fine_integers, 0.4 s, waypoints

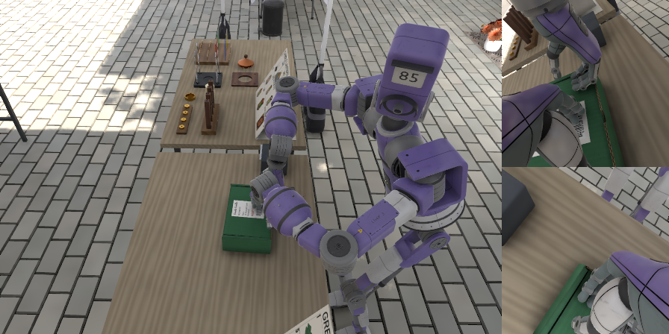R 454 -131 103, 68 -16 -71, -69 17 -70, 21, tips 15 29 124, 21 65 125, 4 65 126, -13 65 121. L 460 9 103, -6 19 -98, -5 98 19, 96, tips 15 13 123, 21 -106 124, 4 -97 127, -13 -107 122. Base. Camera 647 856 1108, -12 -73 -67, -99 14 1
45447,-13062,10310,-15649,19980,-8147,2096,1520,2903,12441,2089,6468,12537,400,6531,12568,-1268,6520,12147,46015,895,10314,778,-30741,-2979,9600,1518,1250,12292,2105,-10550,12413,424,-9748,12651,-1284,-10681,12193,0,0,0

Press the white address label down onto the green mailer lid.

45488,-12992,9519,-15635,19962,-8273,3115,1519,2836,12429,2091,6461,12538,222,8564,12905,-1267,6443,12163,52711,-1118,10053,717,-30631,-3171,9600,1522,1265,12278,2086,-10495,12410,496,-10955,12515,-1276,-10652,12189,2,-4,-1
